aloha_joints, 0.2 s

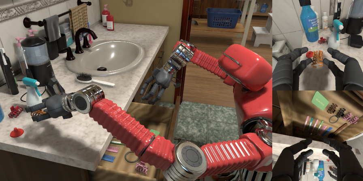R joints 139 10 -73 100 78 -91 -24, 598 101 856, 56 26 -79, -42 91 0, 27, tips 18 -22 146, 18 21 146, -18 21 146, -18 -21 146. L joints 135 44 -81 60 -101 49 -88, 915 386 930, 90 -12 -41, -19 -97 -14, 51, tips 18 34 146, 18 -34 147, -18 -24 149, -18 23 149. Torso joints 53. Camera 413 917 1392, 23 -82 -52, -96 -27 -1
[2.364, 0.773, -1.407, 1.039, -1.759, 0.853, -1.536, 0.41, 0.018, 0.034, 0.146, 0.018, -0.034, 0.147, -0.018, -0.024, 0.149, -0.018, 0.023, 0.149, 2.431, 0.169, -1.275, 1.740, 1.365, -1.592, -0.420, 0.22, 0.018, -0.022, 0.146, 0.018, 0.021, 0.146, -0.018, 0.021, 0.146, -0.018, -0.021, 0.146, 0.053]

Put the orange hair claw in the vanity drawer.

[2.369, 0.778, -1.405, 1.047, -1.758, 0.861, -1.535, 0.41, 0.018, 0.034, 0.147, 0.018, -0.034, 0.147, -0.018, -0.018, 0.148, -0.018, 0.018, 0.148, 2.431, 0.169, -1.275, 1.740, 1.365, -1.592, -0.419, 0.22, 0.018, -0.022, 0.146, 0.018, 0.022, 0.146, -0.018, 0.022, 0.146, -0.018, -0.022, 0.146, 0.053]
